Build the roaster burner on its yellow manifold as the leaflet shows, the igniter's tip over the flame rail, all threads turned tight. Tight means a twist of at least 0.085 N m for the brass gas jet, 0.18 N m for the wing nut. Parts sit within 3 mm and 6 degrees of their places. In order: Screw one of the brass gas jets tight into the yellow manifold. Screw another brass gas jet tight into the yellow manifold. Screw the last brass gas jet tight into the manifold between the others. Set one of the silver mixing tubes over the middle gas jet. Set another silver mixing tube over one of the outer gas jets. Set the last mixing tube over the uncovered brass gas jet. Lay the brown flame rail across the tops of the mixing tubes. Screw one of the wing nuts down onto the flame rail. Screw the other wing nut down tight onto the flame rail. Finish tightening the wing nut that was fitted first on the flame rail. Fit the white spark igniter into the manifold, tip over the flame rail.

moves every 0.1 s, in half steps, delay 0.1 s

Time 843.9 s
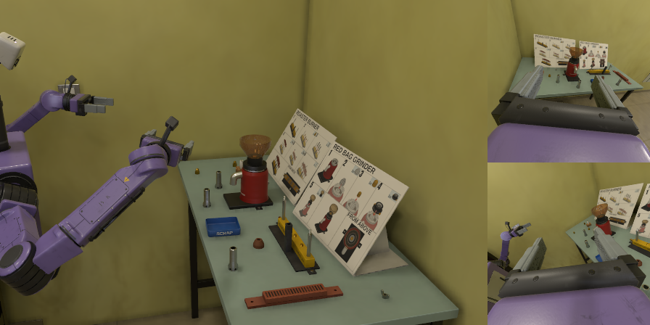C521 R455605560512507599596525487094e388647469 L376619698600507496496501400094e256667697

hold
R500496500 L500496500
R500486500e500486500 L500486500e500486500
R500472500e500472500 L500472500e500472500
R500454500e500456500 L500456500e500456500
R500442500e502446501 L500442500e502446504
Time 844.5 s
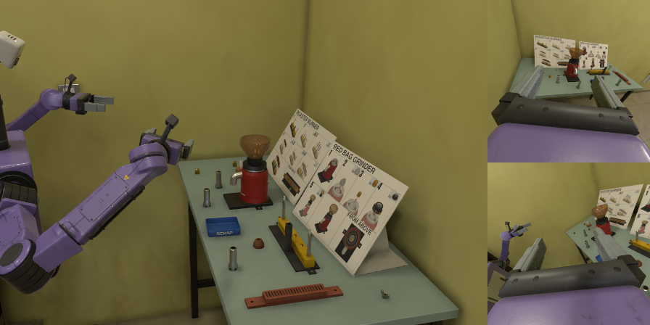C521 R455602560512507599596525487094e388644469 L376616698600507496496501400094e256663697

R500436500e502440501 L500436500e504440505
R500438500e502440501 L500436500e502440504
R500440500e500442500 L500440500e501442503
R500446500e500446500 L500446500e500446500
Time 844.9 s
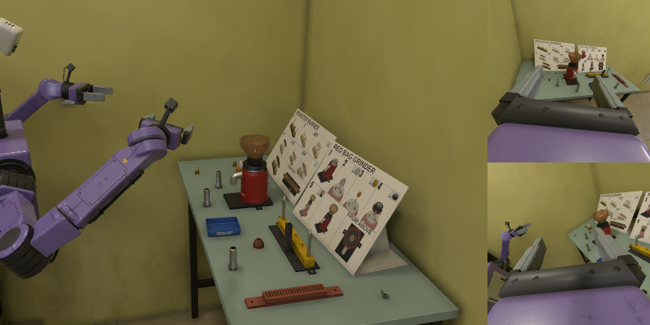C521 R455592560512507599596524487094e388633470 L376605698600507496496501400094e256653698

R500448500e500448500 L500448500e498448499
R500446500e500446500 L500448500e498448499
R500446500e500446500 L500446500e498448499
R500446500e498446499 L500446500e498446499
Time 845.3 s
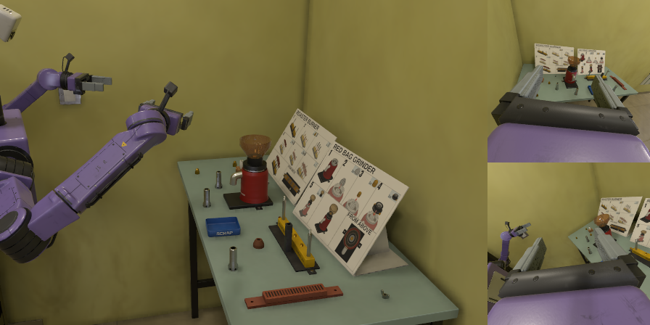C521 R455583560512507599596524487094e388624470 L376596698600507496496501400094e256644698

R500446500e498446499 L500446500e498446499
R500446500e498446499 L498446499e498446499
R500448500e500448500 L498448499e498448499
R500456500e498454499 L500456500e498454496
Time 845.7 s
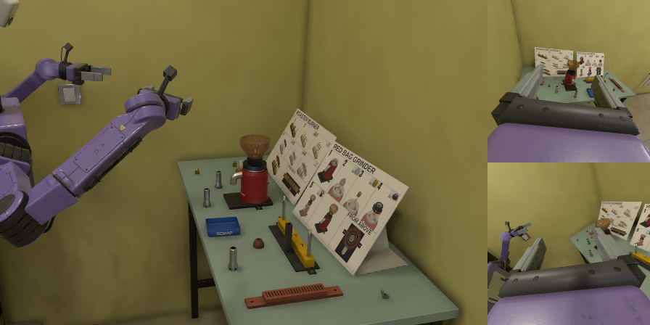C521 R455575560512507599596525487094e388617470 L376588698600507496496501400094e256636698

R500470500e497466498 L500470500e497466493
Le499482494
R500496500
hold
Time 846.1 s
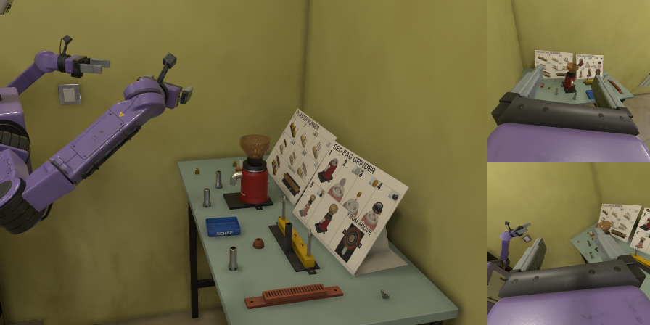C521 R455569560512507599596524487094e388611469 L376582697600507496496501400094e256630697

hold
R499500502
R500504510496500502500
R502514526489500509500
R505530549477500516500
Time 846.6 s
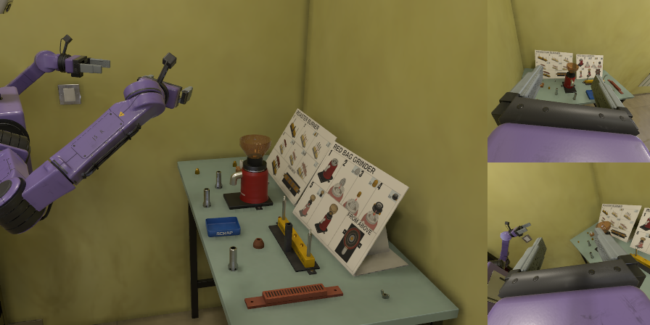C521 R455569561512508599596525486094e388609470 L376582697600507496496501400094e256630697

R507548572466504525500
R509568590455508530500 L501500503
R509588598445512535500
R510604599439518536500e541394547
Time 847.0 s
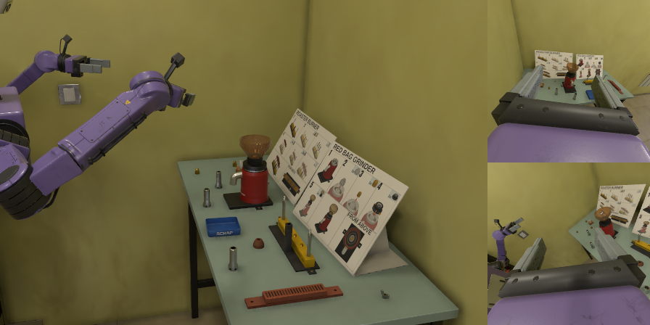C521 R456578573511529595591535478094e394598473 L376582697600507496496501400094e256630697

R510616592433526534500
R514624579430534528500
R515624563430540520500
R517620546433544513500
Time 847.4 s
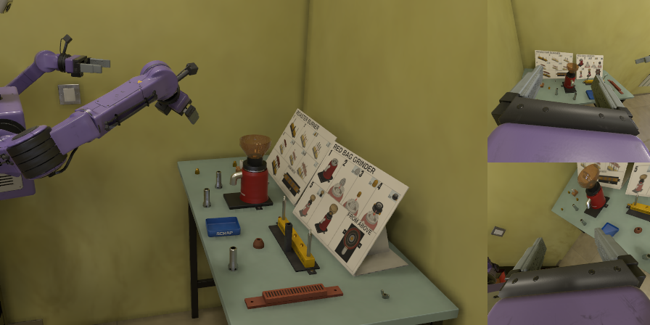C521 R458597588515565575578539451094e401579485 L376582698600507496496501400094e256630697

R520610531439546504500e514398597
R523596516446544497500e506408598
R524578504452540492500
R521560497462534489500
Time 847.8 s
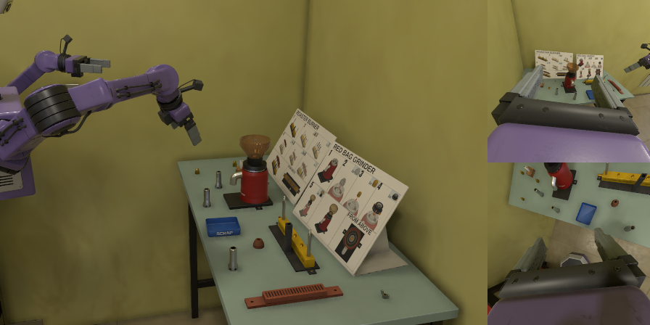C521 R462616594527586542561519423094e403563501 L376582698600507496496501400094e256630697

R518542495470528487500
R513528495481520489500
R509516497488512492500
hold
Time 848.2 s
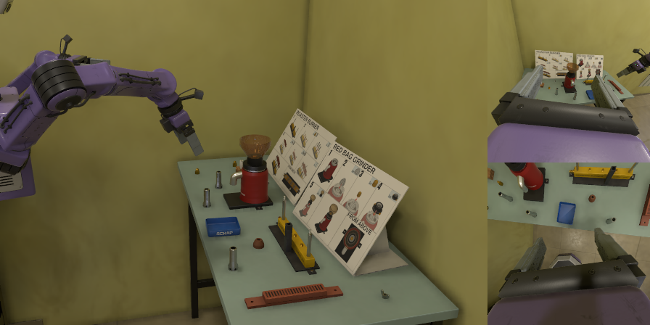C521 R465623593538590522548502412094e402557510 L376582698600507496496501400094e256630697

R501502498
hold
hold
hold
B501500499
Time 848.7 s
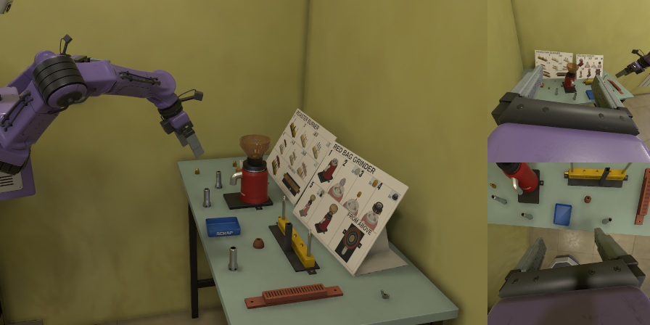C521 R465624593539590521547500412094e402557511 L376582698600507496496501400094e256630697

R500500500 B503500494
B506500485
B510500475
R504502498 B514500466
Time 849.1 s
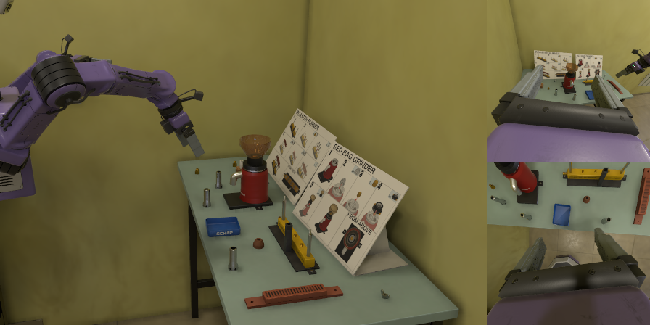C521 R466623590540590520545500411094e402557508 L380582697600507494494501400094e262630700

L507500497 B518499458
B522499449
R502500497 B525499442
B528498436
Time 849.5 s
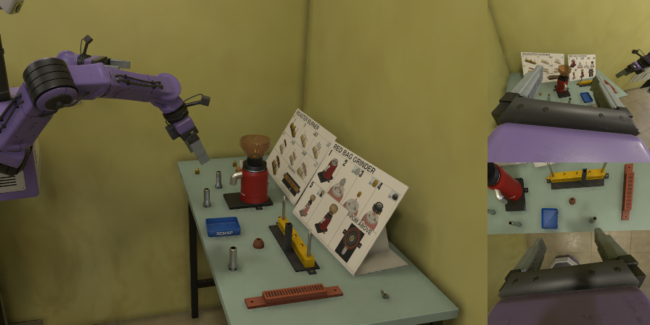C521 R473624573542590515534500406094e399557500 L401582690598507481481501402094e286630709

B531498429
L502500497 B533498424
B535497420
B536497415
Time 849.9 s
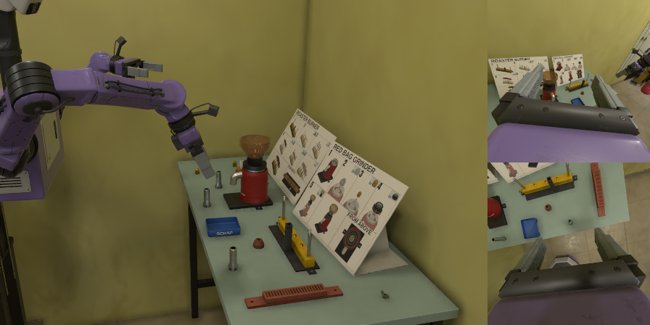C521 R480624546544590506514500401094e392557488 L433582674592507462462501407094e325630716

R499500497 B538497413
B538497413
B539497411
B538497411
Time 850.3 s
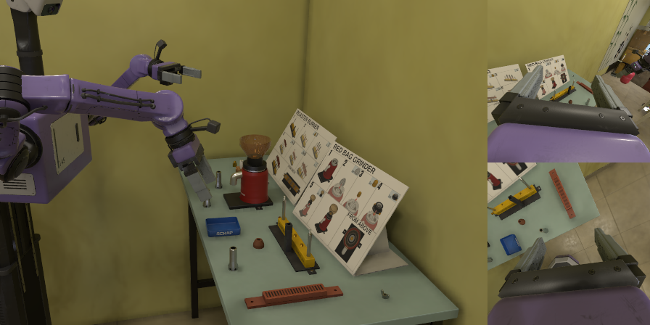C521 R481624510544590495490500401094e381557476 L466582647580507441441501419094e372630713

B538497412
B537497414
B536497418
B534497423
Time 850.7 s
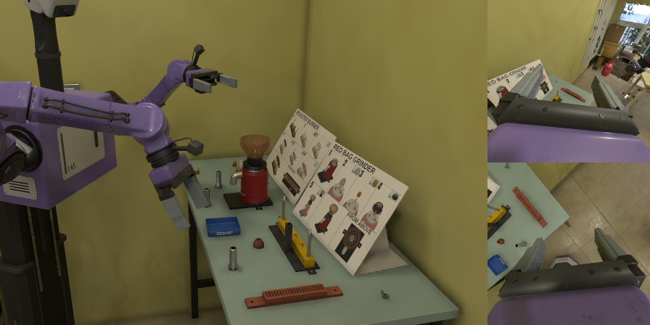C521 R473624476541590485466500406094e368557467 L492582612564507423423501436094e416630700

B531497428
B529498434
B526498441
B523498448
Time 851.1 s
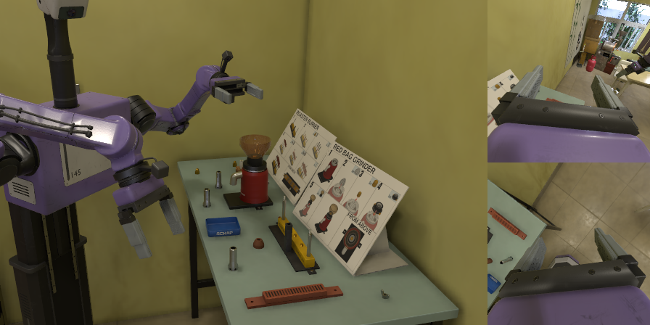C521 R460624450538590477448500415094e356557463 L506582580547507412412501453094e448630682

R501500503 B519498455
L498500503 B516499464
B512499473
L498500506 B508499481
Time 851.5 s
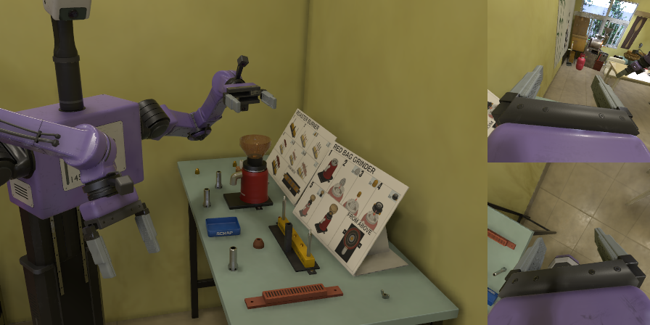C521 R451624437535590473439500421094e351557461 L511582560537507407407501463094e462630671

R501498503 B504499489
L498498506
R501498503 L499498504
hold
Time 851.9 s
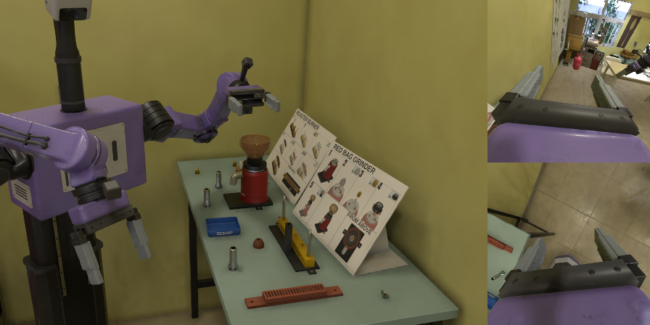C521 R449624434534590472436500423094e349557461 L512582555534507406406501466094e466630667

hold
hold
B500500500
L499502494502502501500
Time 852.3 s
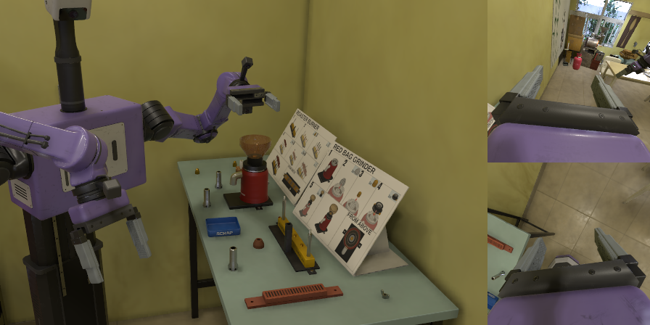C521 R449624434534590472436500423094e349557461 L512582555534507406406501466094e466630667

L499504487504504505500
L498510474506506509500
L498518460509510516500
L497526444515512520500
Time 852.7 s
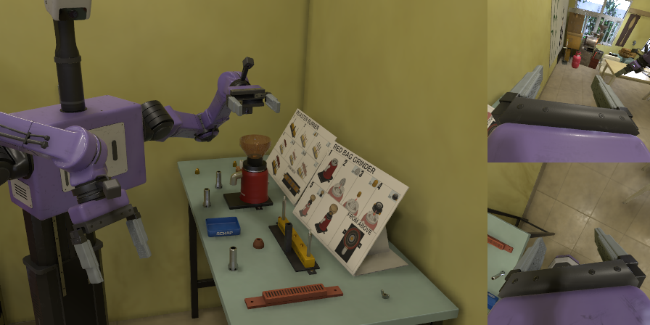C521 R449624434534590471436500423094e349557461 L512583553531510406405499468094e469627666

L496534432519514525500
L494542423527514528500
L495552419532512531500
L494562416536508532500
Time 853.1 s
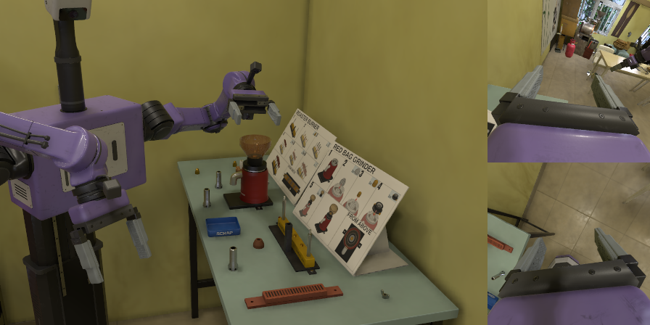C521 R449624434534590471436500423094e349557461 L511589541521526406404488475094e480614662

L496572417541504533500
L498578424546498531500e558390433
L503582432550492529500e548378422
L509582443552486523500e535374417
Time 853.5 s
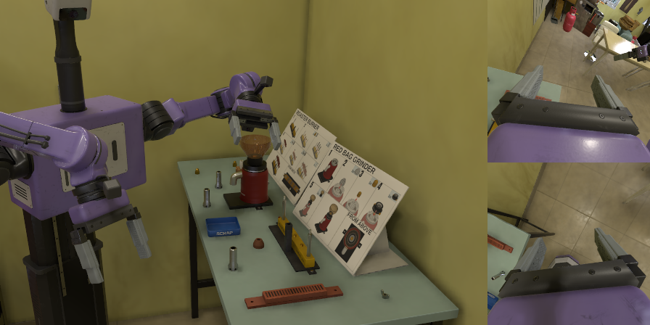C521 R449624434534590471436500423094e349557461 L511599529512548413406477475094e488601654

L518582456551480518500e521376413
L524576468550474512500e510384410
L532568478548470508500e500390408
L537556489544468503500e490400408
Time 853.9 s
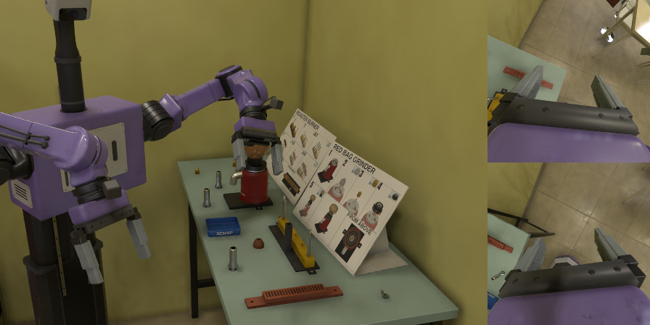C521 R449624434534590471436500423094e349556461 L514615520513575435413477456094e493575636

L539544495538468497500e482412413
L540530501533470494500e476424421
L538520504527472492500e475438430
L534510506523476491500e474450442
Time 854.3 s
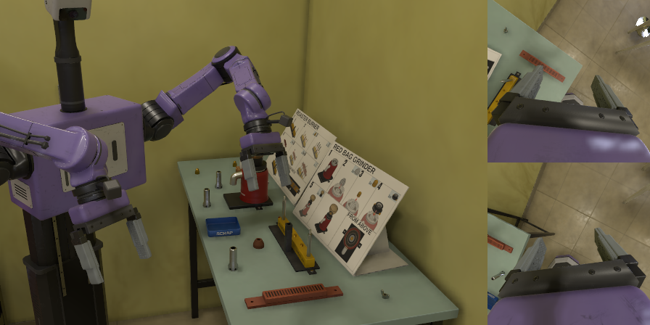C521 R449624434534590472436500423094e349557461 L520623519524587457423490437094e490562622

L527506506517480492500e478462454
L518502505512486493500e484474467
L511502502e491484482
hold
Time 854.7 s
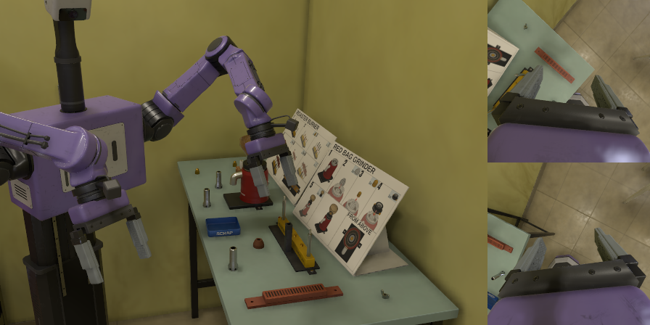C521 R449624434534590472436500423094e349557461 L525624519531590469431499428094e487557616

L502500501
hold
hold
hold
B501500502
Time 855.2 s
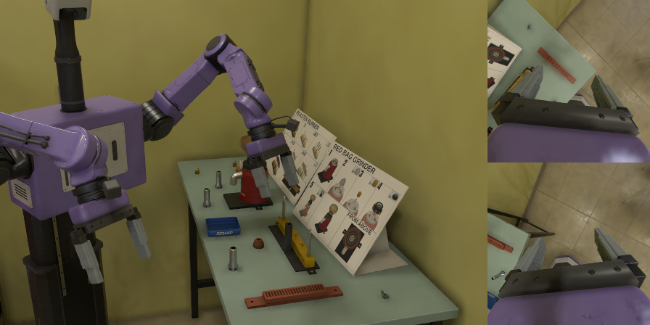C521 R449624434534590472436500423094e349557461 L525624520532590470431500428094e486556616

B503500507
B507500516
B512500527
R504500501 L504502501 B517501537
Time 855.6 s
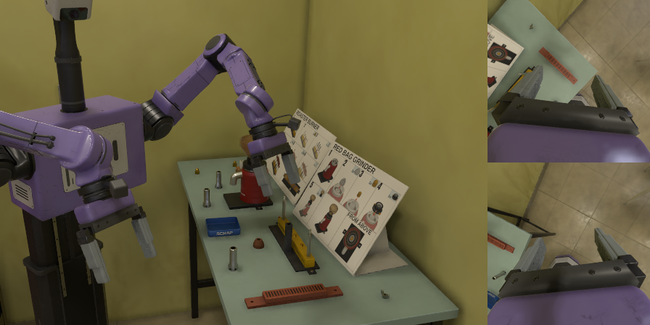C521 R453624434535590472438500422094e351557460 L527623522533590470433500426094e487556617

R507502500 L506502502 B521501546
B524501553
B528502560
R501500503 L501500503 B531502569
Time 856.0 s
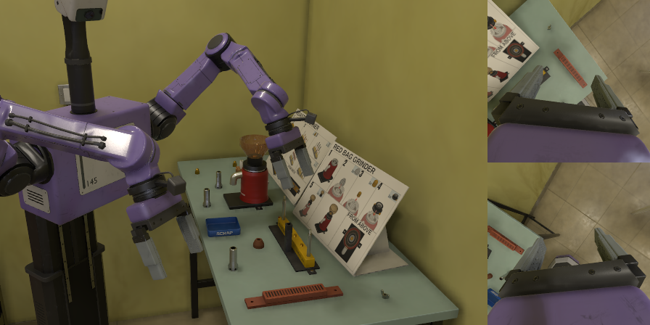C521 R481624441538590478450500413094e378557450 L541624539537590476445500417094e487556626

R502500504 B534503575
R505500503 B537503579
B539503583
B540503586
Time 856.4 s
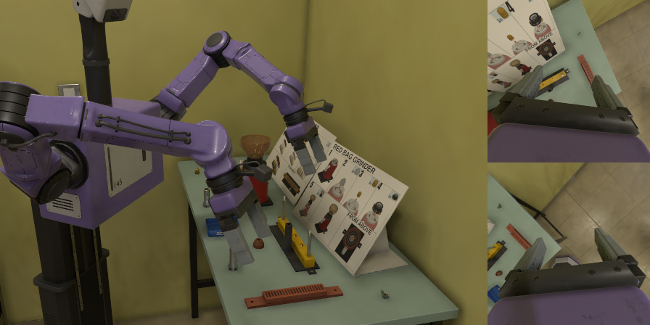C521 R519624457542590487470500405094e416556444 L556624565541590484464500407094e484556640

L501500503 B541504589
B542504590
B542504589
B542504588
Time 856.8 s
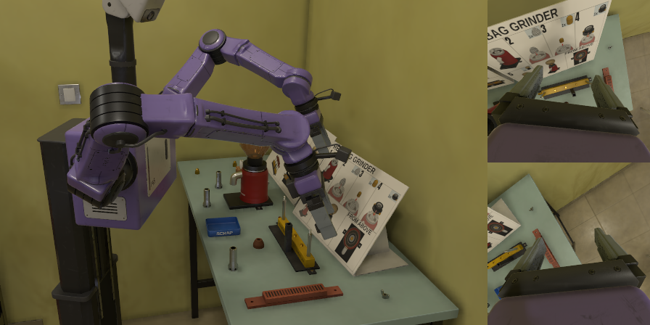C521 R556624485544590497494500400094e460556448 L566624600544590495488500401094e478556654

B541504586
B539504583
B537503578
B535503573
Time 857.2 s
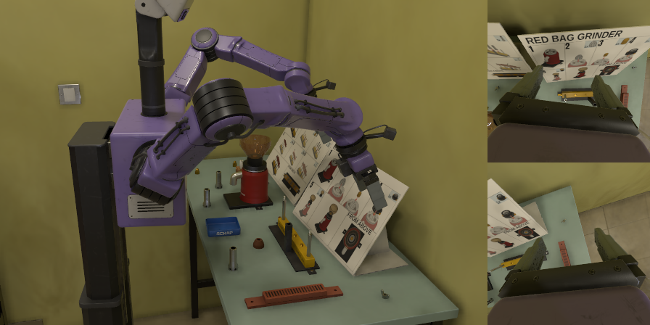C521 R585624521543590508518500402094e501556461 L567624634544590505512500401094e468556666

B533503568
B530503563
B526502554
L499500497 B522502545
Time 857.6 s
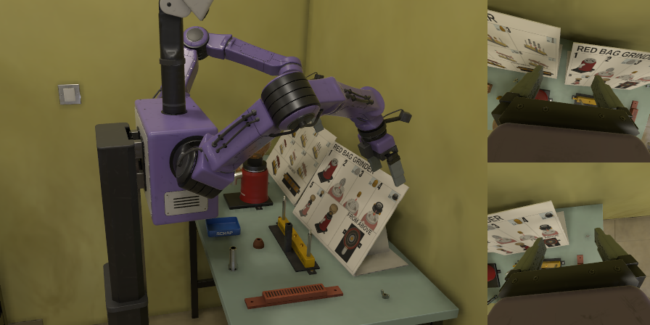C521 R600624549541590515534500406094e523556474 L563624658542590512528500404094e462556672

R496498495 B518501538
B514501530
B510501521
L499498497 B506501513
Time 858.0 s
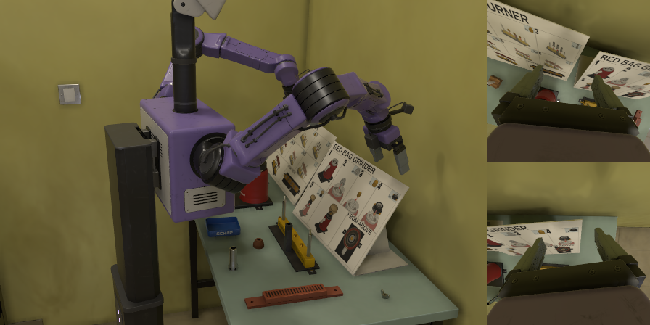C521 R607624567540590519544500410094e541557487 L560624672541590516538500407094e456556676

R499500494 L501498496
hold
R499498494
R498498499
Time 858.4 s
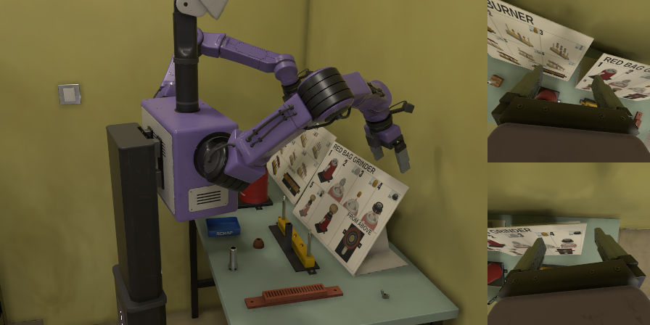C521 R607624567540590519544500410094e542557487 L559624672541590517538500408094e456556676

hold
hold
L501500503
hold
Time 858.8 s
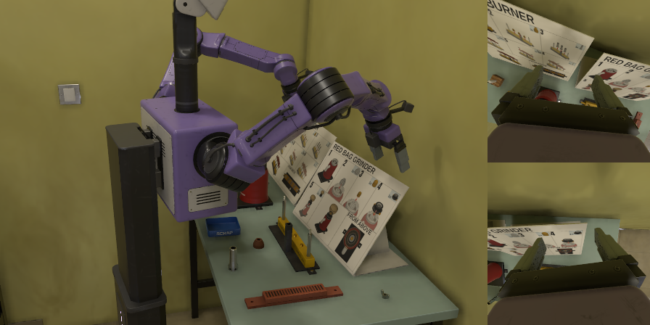C521 R607624568540590519544500410094e542557488 L559624673541590517538500408094e456556676

hold
hold
hold
hold
L486516517500494500460 B500500500
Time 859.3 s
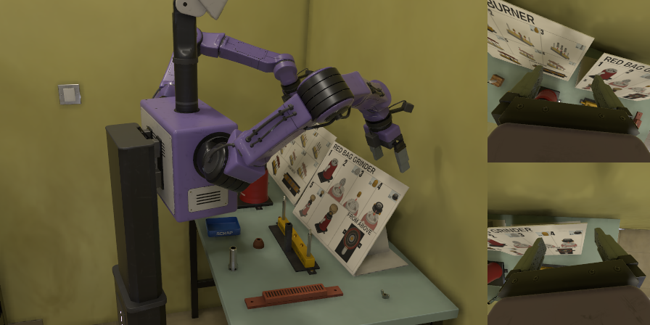C521 R607624568540590520545500410094e542557488 L559624673541590517538500408094e456556676

L470534537502488501460
L451554561502482501465
L441566576503478502500
L434574583502476504500
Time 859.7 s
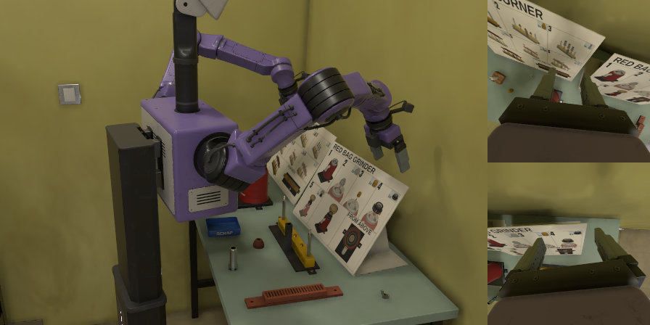C521 R607624568540590520545500410094e542557488 L554629679539590520545501411041e451559679

L430574588502476504500
L429572587499478504500
L426570588497478505500
L424570586497480505500e459530521
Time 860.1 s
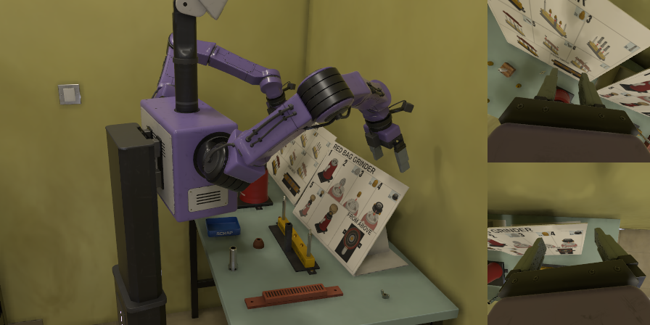C521 R607624568540590520545500410094e542557488 L543642694534590526556502417041e444564684

L423572585496480507500
L420576579496480507500
L417580572494480508500
L414584563493482510500
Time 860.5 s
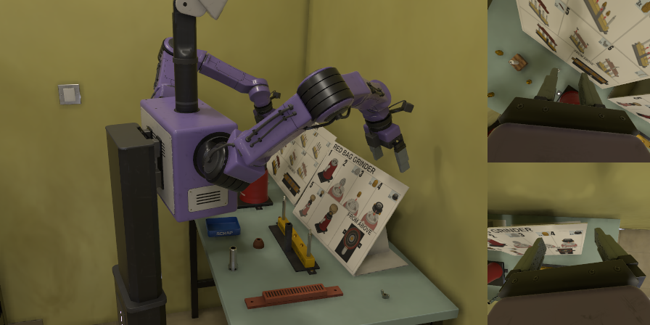C521 R607624568540590520545500410094e542557488 L529655708528592526566501425041e437570687

L411586553489482512500
L406588545485480514500
L405588540480480515500
L403588533475478519500
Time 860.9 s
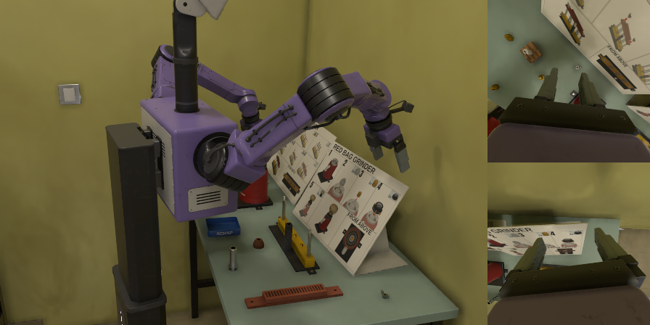C521 R607624568540590520545500410094e542557488 L514669718519596522573501432041e432577690

L407586526471478521500
L419580520472480520500
L435572514474482516500
L458560508481486514500
